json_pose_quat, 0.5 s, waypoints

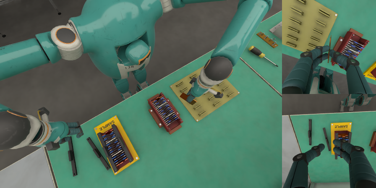R 342 -389 237, 0 0 -100, 0 100 0, 21, tips 0 -20 145, 12 18 147, -12 18 147. L 443 118 149, 0 -1 -100, 37 -93 1, 0, tips 0 7 144, 12 -6 146, -12 -7 146. Base. Camera 500 -175 713, -32 17 -93, 53 85 -3
{"right": {"position": [0.342, -0.389, 0.237], "rotation": [0.000, -0.001, -1.000, 0.001], "gripper": 0.021, "thumb": [0.000, -0.020, 0.145], "index": [0.012, 0.018, 0.147], "middle": [-0.012, 0.018, 0.147]}, "left": {"position": [0.443, 0.118, 0.149], "rotation": [0.004, 0.983, 0.186, 0.000], "gripper": 0.000, "thumb": [0.000, 0.007, 0.144], "index": [0.012, -0.006, 0.146], "middle": [-0.012, -0.007, 0.146]}, "base": [0.000, 0.000, 0.000]}

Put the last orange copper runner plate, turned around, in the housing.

{"right": {"position": [0.342, -0.389, 0.236], "rotation": [-0.001, -0.001, -1.000, 0.000], "gripper": 0.022, "index": [0.012, 0.019, 0.146], "middle": [-0.012, 0.019, 0.146]}, "left": {"position": [0.474, 0.057, 0.149], "rotation": [0.007, 0.942, -0.334, 0.030], "thumb": [0.000, -0.015, 0.131], "index": [0.012, 0.013, 0.136], "middle": [-0.012, 0.011, 0.137]}}
